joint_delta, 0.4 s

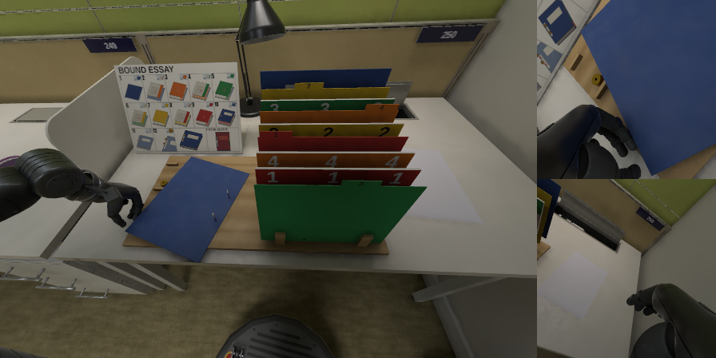R joints 35 105 18 98 105 -94 12, 369 -478 385, 0 0 -100, 100 0 0, 96, tips 15 -12 123, 21 106 124, 4 106 125, -13 107 122, -28 104 102. L joints 90 101 -89 122 75 -69 18, 330 472 32, -36 15 -92, -93 3 37, 15, tips 15 -32 124, 24 -62 125, 6 -62 125, -10 -40 66, -22 -39 59. Torso joints 172. Base. Head 13 40. Camera 163 19 498, 62 17 -76, 22 -98 -4

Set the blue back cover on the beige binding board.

L492486504542474485575501t500500500i500499501m500500500r500500500l500500500 B500500500 E500500
